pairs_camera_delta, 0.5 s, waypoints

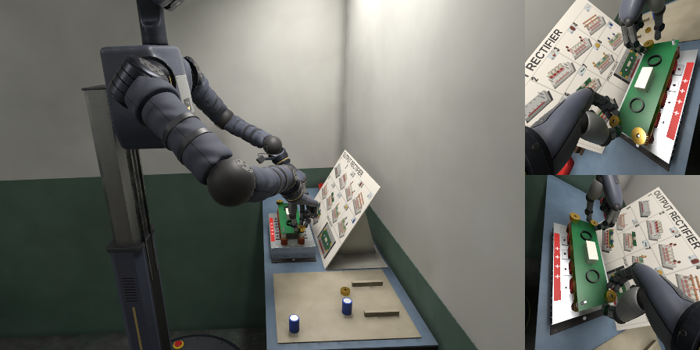R 120 161 1116, 4 95 31, 62 -27 74, 30, tips 15 24 124, 24 69 126, 6 69 125, -10 41 62, -21 40 58. L 120 93 1320, 4 94 33, -80 -17 58, 17, tips 16 -31 124, 24 -61 125, 6 -64 125, -10 -40 63, -21 -39 56. Base. Camera 1475, -4 -95 -32

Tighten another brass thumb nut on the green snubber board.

R: position x=+4 y=-1 z=-2 rotation rx=-1.0 ry=-32.6 rz=-10.7 grip=-1 thumb thumb_x=+0 thumb_y=+0 thumb_z=+0 index index_x=+0 index_y=+1 index_z=+0 middle middle_x=+0 middle_y=+0 middle_z=+0 ring ring_x=+0 ring_y=-1 ring_z=+3 little little_x=+0 little_y=+0 little_z=+1 | L: position x=+1 y=+0 z=+1 rotation rx=+1.2 ry=+33.7 rz=+11.3 grip=-15 thumb thumb_x=+1 thumb_y=-13 thumb_z=-4 index index_x=-1 index_y=+7 index_z=-2 middle middle_x=+0 middle_y=+6 middle_z=-2 ring ring_x=+0 ring_y=+0 ring_z=-4 little little_x=+0 little_y=-1 little_z=-4
